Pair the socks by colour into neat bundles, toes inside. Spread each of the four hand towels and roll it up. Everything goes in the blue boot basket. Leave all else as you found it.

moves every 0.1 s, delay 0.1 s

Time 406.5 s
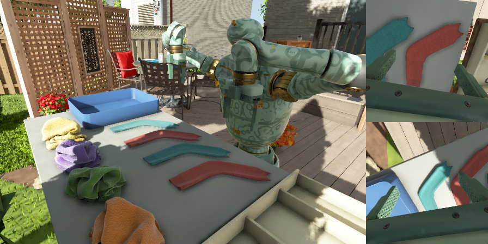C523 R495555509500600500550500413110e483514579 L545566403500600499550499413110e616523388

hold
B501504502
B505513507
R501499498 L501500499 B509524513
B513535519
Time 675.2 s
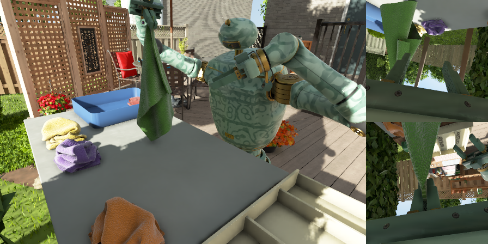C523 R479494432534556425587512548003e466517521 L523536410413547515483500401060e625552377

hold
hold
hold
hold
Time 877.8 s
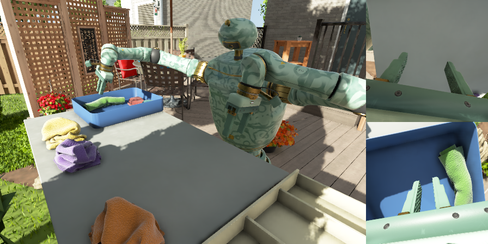C523 R393573520460592500441474576022e461531575 L540575402478598500425483436070e620538377

R519485453488499505500
R519484453488499504509
R519483454488499504500
R518485458489499504500
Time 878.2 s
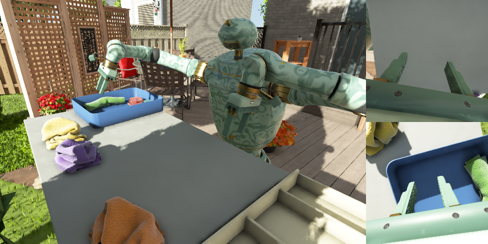C523 R401566499454587484442483579040e460531571 L540575402478598500425483436070e620538377

R511490473493499503500
hold
hold
hold
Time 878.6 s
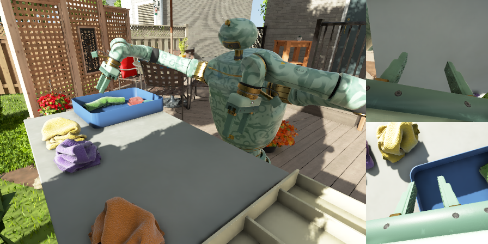C523 R404564493452585479441487580040e459530569 L540575402478598500425483436070e620538377

hold
hold
R507501480497499501507
R514503459495497502514
R516504451494496502500e495497475
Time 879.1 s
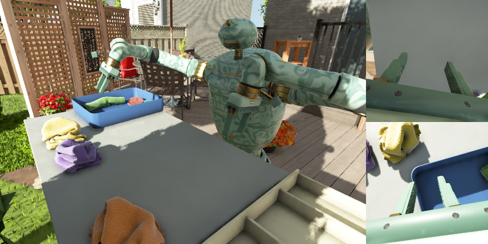C523 R406564486452584476440489579054e458531565 L540575402478598500425483436070e620538377

R516503451494496502507e496497473
R516502452494495502500
R516503452494495501507
R516503452493496502500
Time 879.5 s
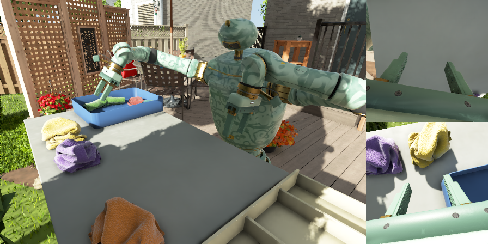C523 R412566465451580466435493576068e456530552 L540575402478598500425483436070e620538377

R516502452493496502507
R516502452493495502500
R515503455494496502500
R509501473
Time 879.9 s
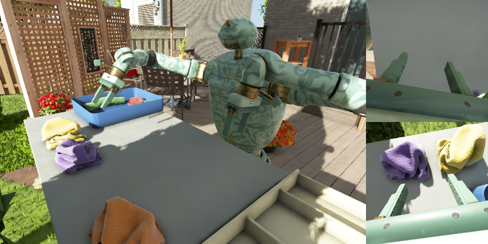C523 R419567444452576455431499572075e456533538 L540575402478598500425483436070e620538377

R503499491498499501500
hold
hold
hold
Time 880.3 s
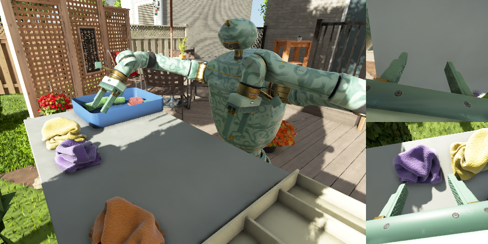C523 R421568439452574453430500571075e456533536 L540575402478598500425483436070e620538377

hold
R493511493500501500496
R484524484500501500491
R481529480500501501500
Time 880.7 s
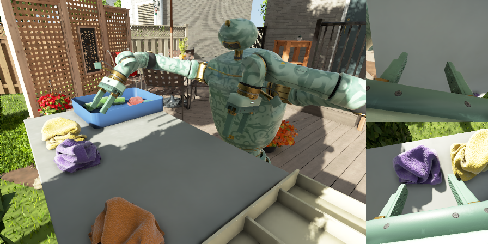C523 R419571436452574453431500572066e456537532 L540575402478598500425483436070e620538377

R481528481500501501496
R482526482499501501500
R482527482499502501500
R484528484
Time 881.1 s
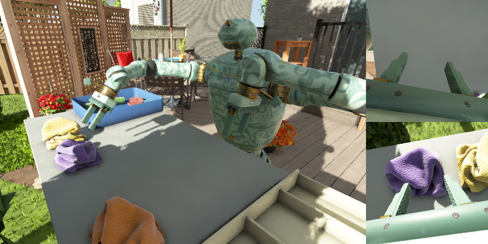C523 R410584428451574454432500573062e458545521 L540575402478598500425483436070e620538377

R486527487500500501500
R487526489
R488525490
R493515494
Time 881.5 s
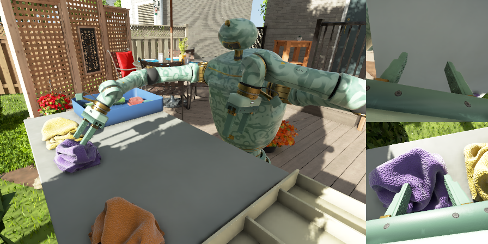C523 R404596422450574454432500573062e462553511 L540575402478598500425483436070e620538377

hold
hold
R500500501500500501490
R500500500500500500490
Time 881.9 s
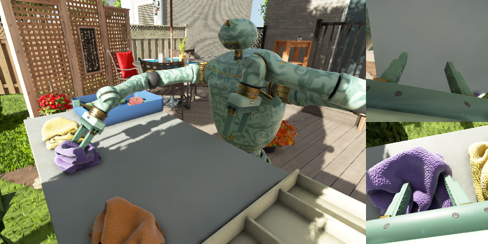C523 R402598421450573454432500573060e462554511 L540575402478598500425483436070e620538377

R500500501500500500494
hold
hold
hold
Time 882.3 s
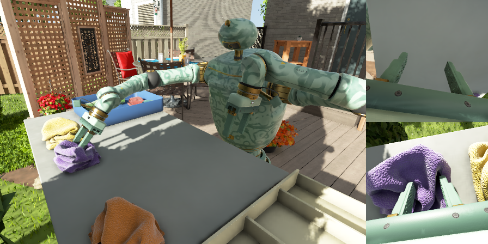C523 R402598421450573454432500573046e462554511 L540575402478598500425483436070e620538377

R500499500500500500490
R500499500500500500490
R500500500500500500494
hold
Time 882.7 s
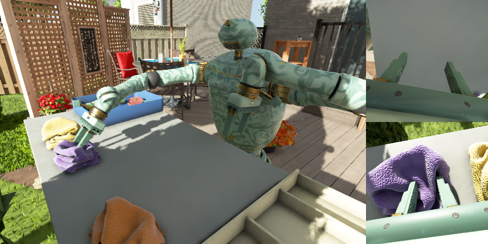C523 R402599420450573454432500573032e462554511 L540575402478598500425483436070e620538377

hold
R500499501
R500499501500500500490
R500499501500501500490
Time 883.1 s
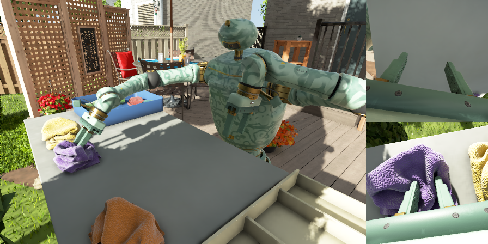C523 R402599421450573454432500573021e462554511 L540575402478598500425483436070e620538377

R500499500500501500494
hold
hold
hold
R501500501500499500492
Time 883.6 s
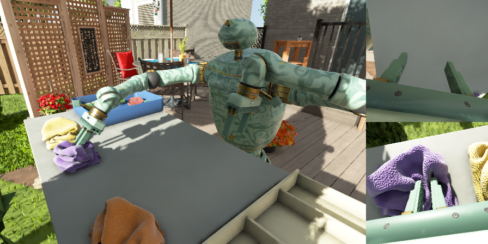C523 R402598420450573454433500574015e463554510 L540575402478598500425483436070e620538377

R501500501500499500492
hold
R500499500
hold
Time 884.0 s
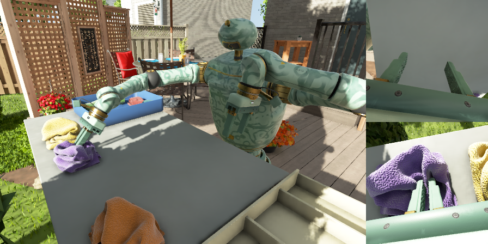C523 R402599421450573454432500573009e462554511 L540575402478598500425483436070e620538377

hold
hold
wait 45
R502490501500500501500 L498499500503494500500
R504481502499500502500 L496499500507487501500
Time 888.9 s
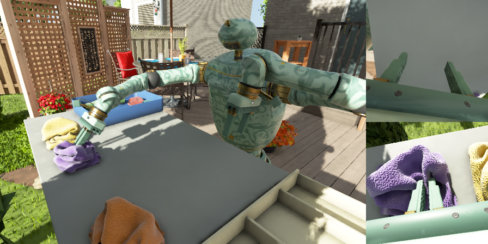C523 R403597421450573454432500573009e462553511 L540575401478598501427484433070e619538377

R504478502498500502500 L496498500508485501500
R505478502498500502500 L496498500508485501500
R505477502 L496498499508485501500
R505478502499499501500 L496498499508485501500
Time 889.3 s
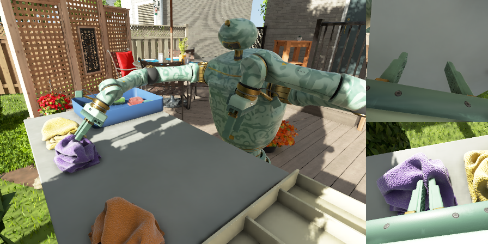C523 R404588421448571452432500574009e460548515 L538575401476597507445493417070e620538377

R504477501498499502500 L496498499508485501500
R504478502498499502500 L495498500508485502500
R504478502498499502500 L495498500508485502500
R505478502 L495498500509485501500
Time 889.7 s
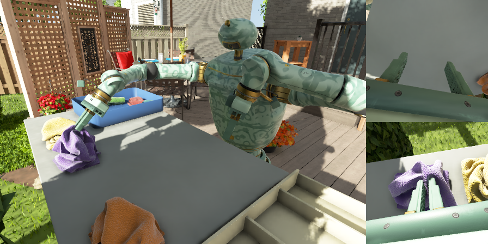C523 R406578422446568449431500573009e459544519 L535574401471595513466503406070e621539377

R508478503498499502500 L495498500509486499500
R510478504498499502500 L495498500510486498500
R510478504498499502500 L495497501510486498500
R511479503498498502500 L495498501510486498500
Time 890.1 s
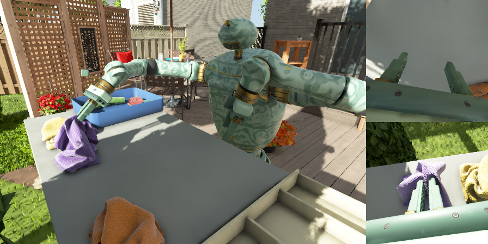C523 R410569424445565447430500572009e458539523 L533573401470593521487518402070e620539377

R510478504497498503500 L494498501511486498500
R510478504497498502500 L494498501511486498500
R511478504498498502500 L495498501510486498500
R511479504498498502500e500488509 L495497501510486499500
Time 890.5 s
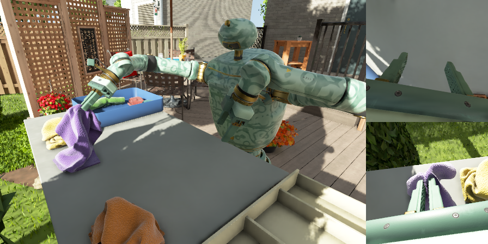C523 R415559425444560443428500570009e457535527 L530573401468590529509534406070e620539376

R510478504498498502500e501487509 L494497500510487499500
R511478504498498502500 L494498500510487498500
R511478503497498502500 L494498501511486498500
R511479504497499502500 L494498500511486498500
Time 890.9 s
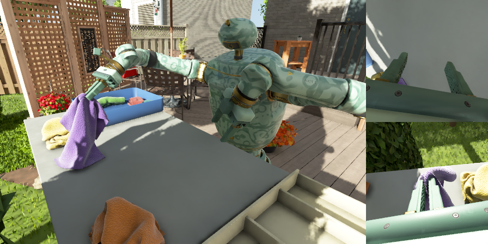C523 R419550427444557439427500568009e458530531 L527572401463586536529547417070e620539376

R511478504498499503500 L494497500510486498500
R512478504498498502500 L494497501510486498500
R513479505498497502500 L494498501511487497500
R515481505498497502500 L494498501512488495500
